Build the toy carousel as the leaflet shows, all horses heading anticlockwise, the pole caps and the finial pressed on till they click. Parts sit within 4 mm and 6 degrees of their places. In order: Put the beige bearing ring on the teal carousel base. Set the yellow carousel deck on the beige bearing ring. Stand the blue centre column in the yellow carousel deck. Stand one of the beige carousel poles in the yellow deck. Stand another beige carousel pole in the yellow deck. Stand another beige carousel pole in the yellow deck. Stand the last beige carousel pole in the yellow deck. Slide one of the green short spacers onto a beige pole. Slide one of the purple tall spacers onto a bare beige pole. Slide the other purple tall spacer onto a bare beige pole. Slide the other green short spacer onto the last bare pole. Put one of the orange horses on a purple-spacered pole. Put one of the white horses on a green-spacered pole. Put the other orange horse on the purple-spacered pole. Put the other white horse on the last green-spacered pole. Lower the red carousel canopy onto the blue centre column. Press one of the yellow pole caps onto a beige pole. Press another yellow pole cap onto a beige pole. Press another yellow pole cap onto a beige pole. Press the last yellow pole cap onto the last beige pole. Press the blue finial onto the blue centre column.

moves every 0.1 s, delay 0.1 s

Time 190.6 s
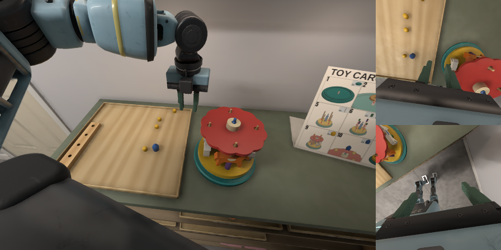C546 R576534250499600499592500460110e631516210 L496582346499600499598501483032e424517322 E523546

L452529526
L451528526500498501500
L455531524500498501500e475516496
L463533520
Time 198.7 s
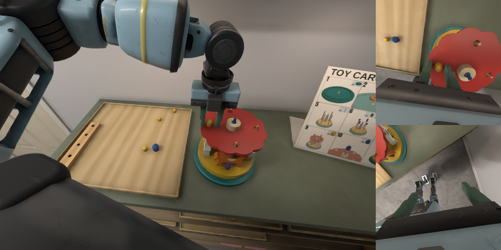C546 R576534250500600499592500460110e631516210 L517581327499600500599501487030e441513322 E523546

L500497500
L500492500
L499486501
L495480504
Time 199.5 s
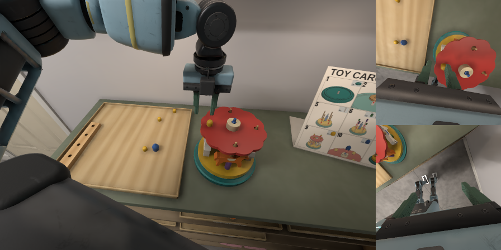C546 R576534250499600499592500460110e631516210 L509574335499600499599501487033e434512321 E523546

L464532535
L462537536
L462536536
L462536536e479521502
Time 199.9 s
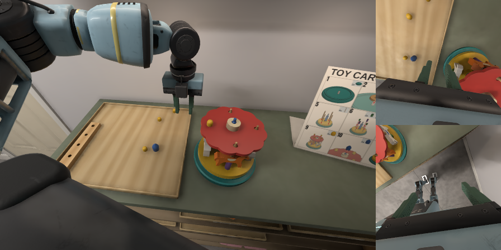C546 R576534250500600499592500460110e631516210 L494588350499600499599501487033e422522323 E523546

L462536536e482518500
L462536536e485518500
L464534534
L468531531
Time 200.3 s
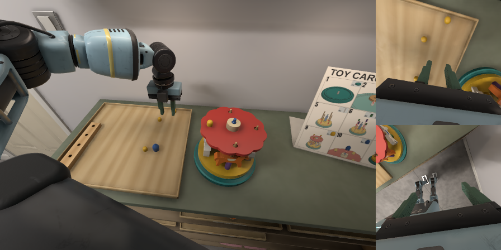C546 R577535251500600499592500460110e631516210 L477604365499600498599501487033e416530324 E523546

L474525526
L482517517501501500500
L490509510
L496504504
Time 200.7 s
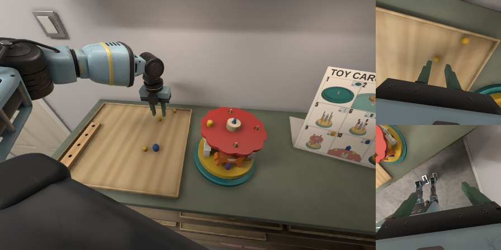C546 R577535251500600499592500460110e631516210 L469613374499600499599501486033e415536324 E523546

hold
L500500500
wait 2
L500502500
L500505500
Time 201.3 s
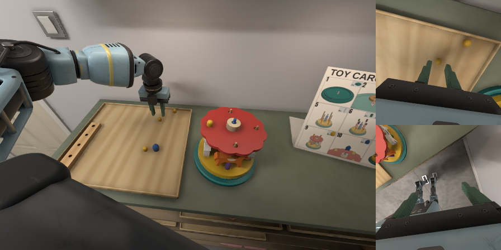C546 R577535251500600499592500460110e631516210 L469613374499600499599501486033e414536324 E523546

L500509499
L500512499
L500513500
L500512500
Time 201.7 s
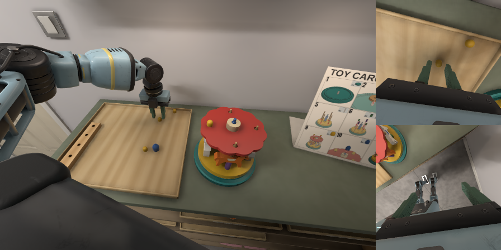C546 R577535251500600499592500460110e631516210 L469618374499600499599501486033e415539324 E523546

L500510500e503500501
L500506500e503498501
L501502500e500501500
hold
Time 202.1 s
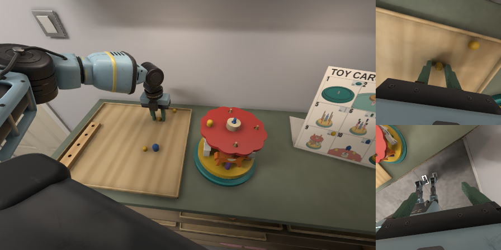C546 R576534250500600499592500460110e631516210 L469620374499600499599501486033e416539324 E523546

L500500500500499500475
hold
L500500500
hold
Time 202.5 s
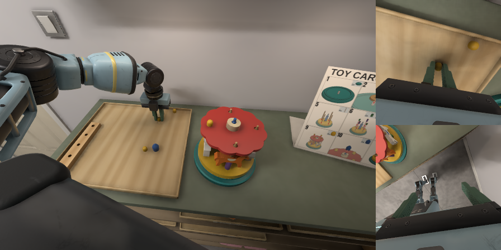C546 R576534250500600499592500460110e631516210 L469620374499600499599501487017e416539324 E523546

hold
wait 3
L500494500
L501486499
L506475497
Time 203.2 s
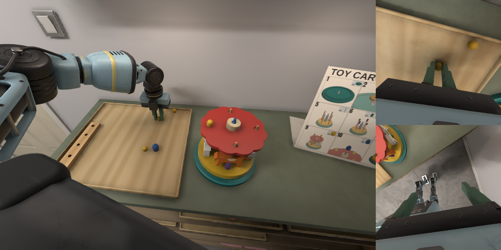C546 R576534250500600499592500460110e631516210 L469617373499600499599501487017e415538324 E523546

L513469495
L524465490e511480501
L534465485
L542467482
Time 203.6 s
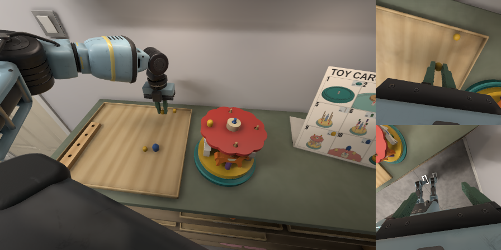C546 R576534250500600499592500460110e631516210 L478603369499600500599501487017e419530324 E523546

L545471480
L547472479
L548472479e534483501
L548473479e536483499
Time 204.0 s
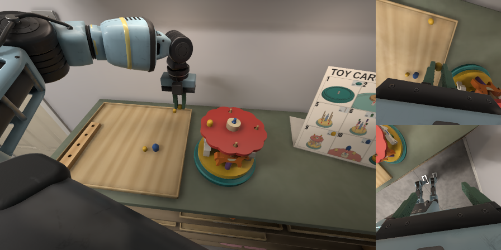C546 R576534250500600499592500460110e631516210 L498591360499600500599501487017e431524325 E523546

L549471479e539484497
L548472479e538486495
L547473479e538488493
L546474480e539491492
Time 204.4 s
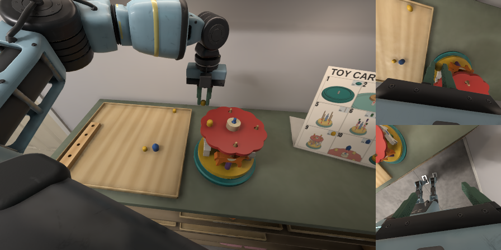C546 R576534250500600499592500460110e631516210 L519578351499600500599501487017e448517323 E523546

L541481482e536494491
L533489485e529497492
L524497489500499499500e522500495
L513506494e514502498
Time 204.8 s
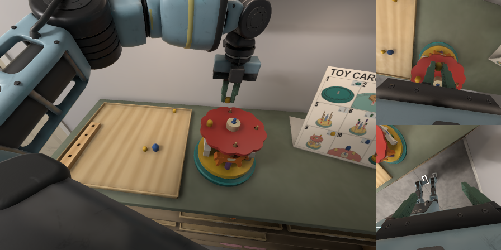C546 R576535251500600499592500460110e631516210 L534573344499600499599501488017e461516320 E523546

L505507498
L501504500
hold
hold
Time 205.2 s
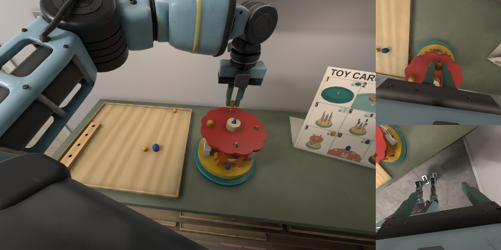C546 R577535251500600499592500460110e631516210 L536575344500600499599500488017e462517319 E523546

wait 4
L500501500
hold
L500503499
L500504498
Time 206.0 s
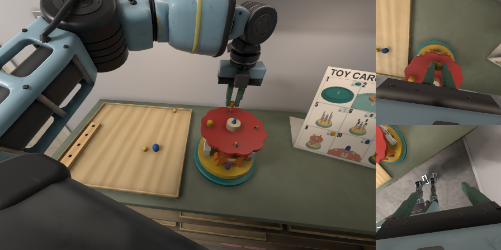C546 R577535251500600499592500460110e631516210 L536576344500600499599500488017e462517319 E523546

L500505497
L500505498
L500505499
L500505500
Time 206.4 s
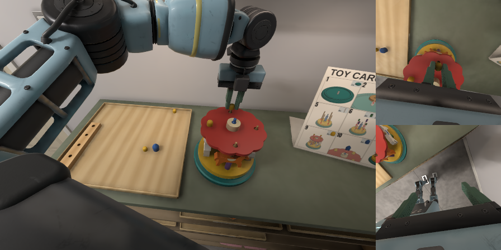C546 R577535251500600499592500460110e631516210 L535578343499600499599500488017e462518320 E523546

L500505500
L500504500
L500504500
L500505500
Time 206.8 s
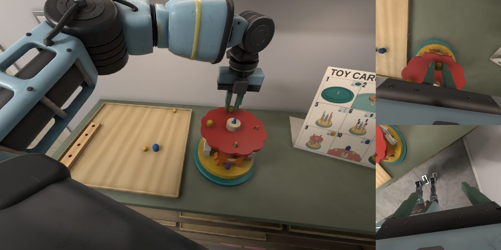C546 R577535251500600499592500460110e631516210 L536580343500600499599500488017e462519320 E523546

L500505500
L500504500
hold
hold
hold
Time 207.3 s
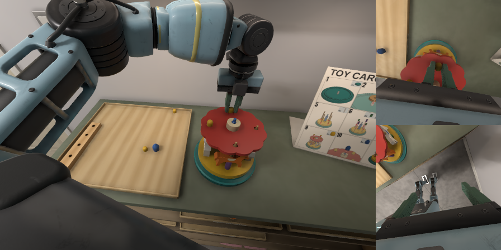C546 R577535251500600499592500460110e631516210 L535581343500600499599500488017e462519320 E523546

hold
L500500500
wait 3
L500501500500500500514
L500501500500500500513
hold
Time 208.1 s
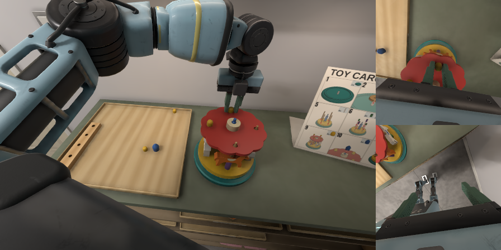C546 R577535251500600499592500460110e631516210 L535581343499600499599500488030e462519320 E523546

hold
L500497500
L500492500
L499486500499501500500
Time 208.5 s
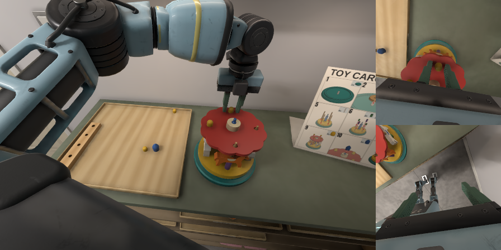C546 R577535251500600499592500460110e631516210 L535580343499600499599500488030e462519320 E523546

L494478499499502500500
L486477498500504500503
L474484496500508500500
L462495495500512500500e459492505
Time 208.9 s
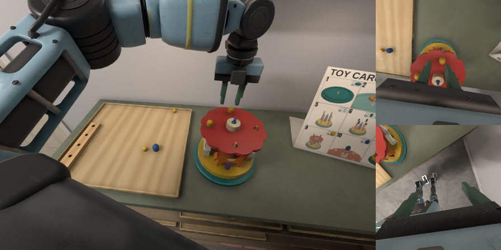C546 R577535251499600499592500460110e631516210 L529571342499600499598500481033e455515321 E523546

L451508494500515500500e450497506
L445517493500516501500e443505505
L443521493500517501500e443511503
L443521493499517500500e444510498
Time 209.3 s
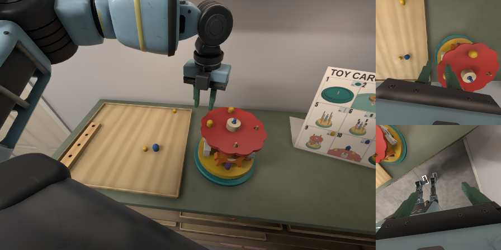C546 R577535251499600499592500460110e631516210 L507577339499600500591501458033e432516323 E523546

L443521493499517500500
L442521492500517501500
L443521492500517501500
L445522492500517501500
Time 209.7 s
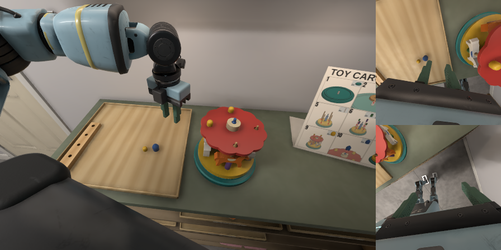C546 R576535250499600499592500460110e631516210 L482586336499600500577500437033e407522319 E523546

L448524493500516500500e453517480
L455527494500514500500
L467532496500510500500
L479536498500506501500
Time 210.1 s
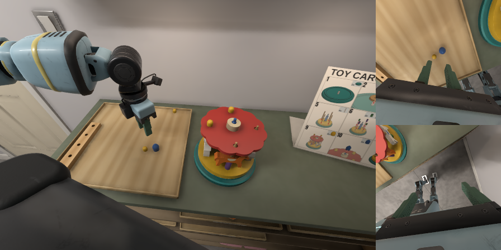C546 R576535250499600499592500460110e631516210 L463597334499600500563500422033e390531311 E523546

L491536499
L498531500
L500523500
L500514500e502501502
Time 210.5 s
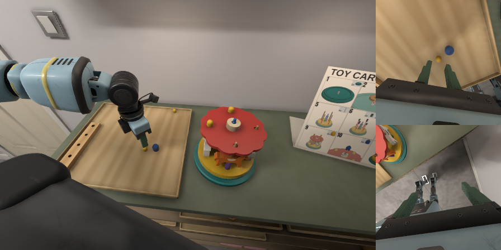C546 R576535250499600499592500460110e631516210 L460611333499600500561501421033e389536311 E523546

L500505500500500500500
L500500500
hold
hold
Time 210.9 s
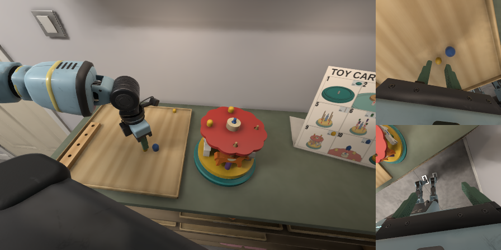C546 R576534250500600499592500460110e631515210 L460612333499600500561501421033e389535312 E523546

hold
L500502500
L500505500
L500509500
L500512500
L500514500
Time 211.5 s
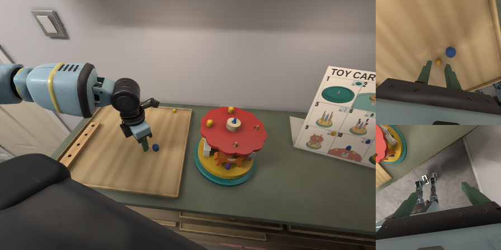C546 R576534250500600499592500460110e631516210 L460615333498600499561501421033e390537312 E523546

L500513500
L500510500
L500506499
L500503500
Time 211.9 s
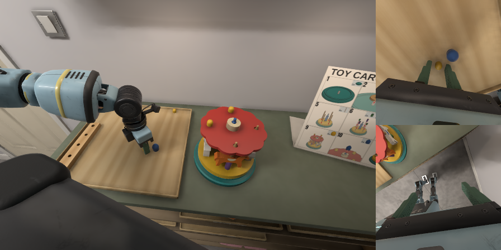C546 R576534250500600499592500460110e631516210 L460620333499600499561500421033e391538313 E523546

hold
L500500500
L500500500500500499475
hold
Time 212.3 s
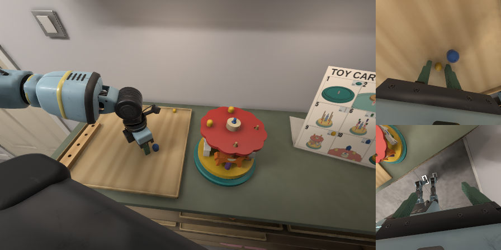C546 R576534250500600499592500460110e631515210 L460620333499600499561500420033e390538313 E523546

L500500500500500500500
hold
hold
hold
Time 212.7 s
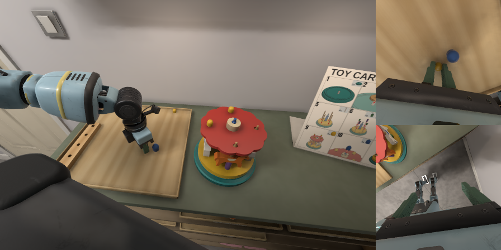C546 R576534250500600499592500460110e631515210 L460620333499600500561500420017e390538313 E523546

L500493500
L500485499
L500473499
L501462499e495486495
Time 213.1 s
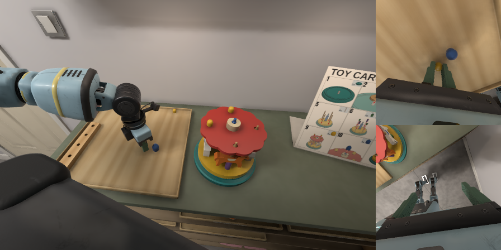C546 R576534250500600499592500460110e631516210 L460613333499600500561500421017e389537311 E523546

L505454499e499481497
L511452497e505481501
L522458493e516481507
L533467490e526480513
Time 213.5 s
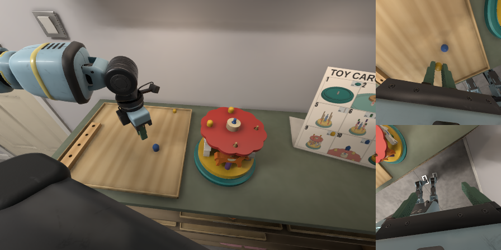C546 R577535251500600499592500460110e631516210 L465595332499600500561500421017e391529312 E523546

L543474487e536480517
L550479485e544480518
L554482483
L554482483
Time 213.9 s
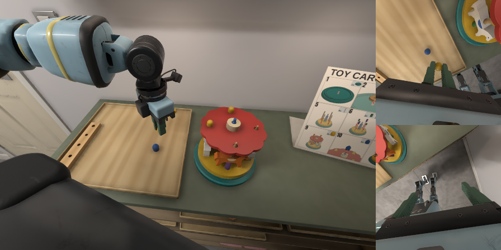C546 R576535251500600499592500460110e631516210 L486585325499600500561501421017e410520319 E523546

L553482484
L553482483e552485506
L553483483e553485502
L553483483e552485498
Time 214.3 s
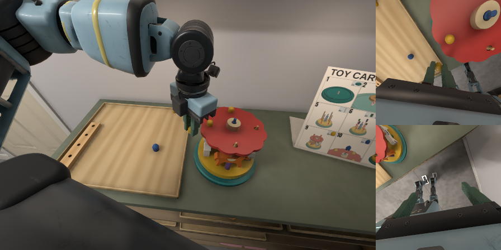C546 R576535250500600499592500460110e631516210 L509577318499600500561501421017e432514322 E523546

L551485484e551488495
L546489486500499500500
L536496489
L526503492
